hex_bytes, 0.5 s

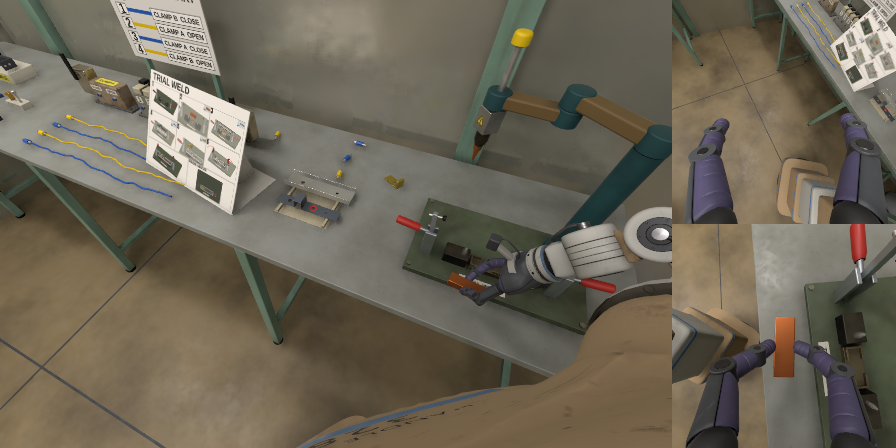R 271 579 326, -42 87 26, 53 0 85, 18, tips 0 -17 146, 0 17 146. L -540 206 -9, -32 73 60, 76 -17 63, 126, tips 0 75 146, 0 -74 147. Base. Head -28 50. Camera 1558, 0 77 64, 100 0 0

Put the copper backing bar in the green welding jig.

617C2A8088C780F6C4F9580080080080080080080380A803800800800000800800800800800800800800800800800
